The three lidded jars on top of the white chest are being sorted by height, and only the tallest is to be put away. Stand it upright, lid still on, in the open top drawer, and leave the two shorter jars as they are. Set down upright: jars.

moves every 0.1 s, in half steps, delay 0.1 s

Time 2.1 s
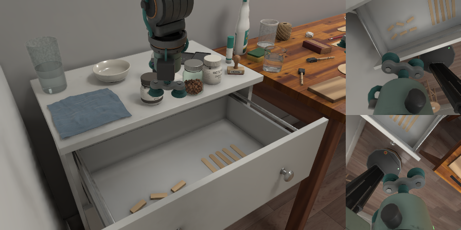C534 R601566411487599501511501599040e676481396 L495575376497599511600504495040e558478362

hold
L503498512504504502500
L508496528509510506500
L515492552512516511500
L521490572514522515500
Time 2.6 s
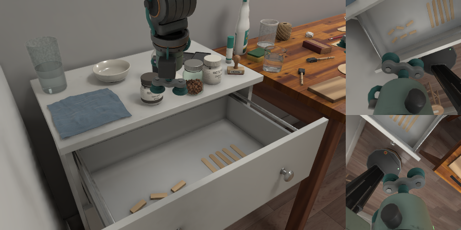C534 R601566411487599501511500599040e676481396 L496574382493598517599509489040e560478362

L525488586515526516500
L526488595516530518500e540512522
L526490600515530519500e541518526
L526494600512530518500e538520526
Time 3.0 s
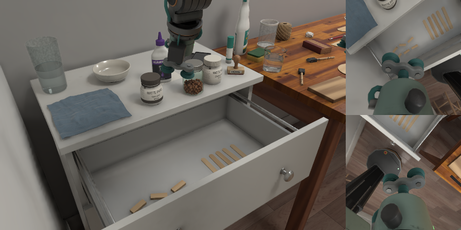C534 R601566411487599501511501599040e676481396 L501572401486595529593523471040e569480367

L526494600506530517500e532524527
L527494601503530515500e526528529
L529498600495530510500
L527502601489530509500
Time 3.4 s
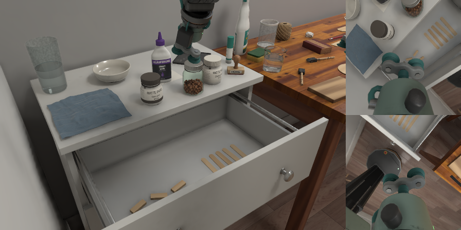C534 R601566411487599501511500599040e676481396 L507571422483593533581532452040e574486373

L525506601484530505500
L526510600481530500500
L525516594476528496500
L523522583474526493500
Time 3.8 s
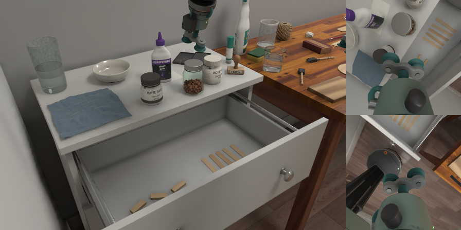C534 R601566411487599501511500599040e676481396 L512573443488597523569525431040e567494379

L517528567473524491500
L513532549475520490500
L508530531478514488500
L503524515484508489500
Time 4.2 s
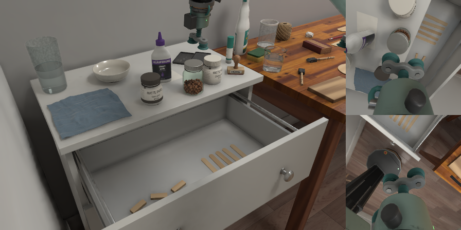C534 R601567411487599501511501599040e676481396 L515580454497600504559505419040e549510384

L498512504491504494500
L500504500496502498500
hold
hold
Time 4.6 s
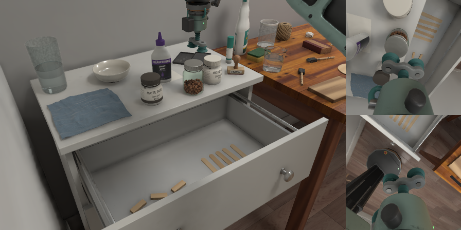C534 R601566411487599501511501599040e676481396 L515581455500600500557500418040e544515384

L500500500500500500460
L502512499e502508503
L506526498e507512507
L509540499e509518511
